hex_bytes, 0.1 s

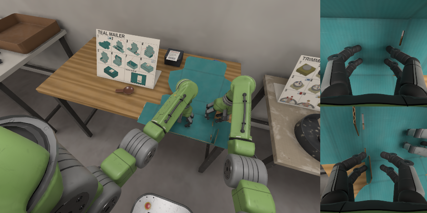R 276 658 429, -15 98 10, -95 -17 27, 31, tips 19 -24 147, 18 24 146, -18 24 147, -18 -25 146. L 111 712 435, 0 100 0, -95 0 31, 56, tips 18 36 147, 18 -36 147, -18 -36 147, -18 36 147. Base. Camera 1509, 0 80 60, 100 0 0

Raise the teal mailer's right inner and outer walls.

7F47AC7A37CE800756C078008008008008008008008008008008008007FF7FB80080080080077F800800800800800800800800800800800800800800800
